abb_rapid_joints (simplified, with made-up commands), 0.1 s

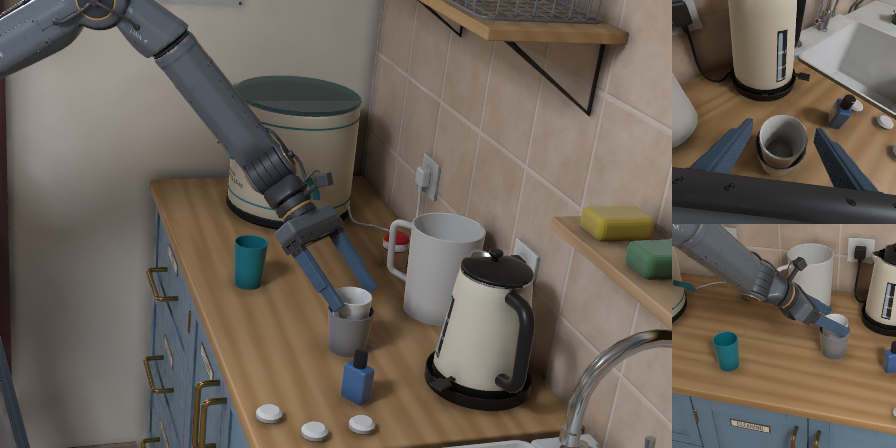R joints -23 48 91 -94 27 -59, 824 200 110, 74 -18 -64, -24 -97 0, 92. Torso joints 701. Camera 1343 -1386 948, -31 87 -39, 92 37 10
MoveAbsJ [-22.7,47.6,90.9,-94.4,27.1,-59.4], v10, fine, tool0;
g_MoveTo 92.4;
Set_torso [701.0];

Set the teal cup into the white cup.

MoveAbsJ [-22.7,47.0,91.0,-93.4,27.0,-60.5], v40, fine, tool0;
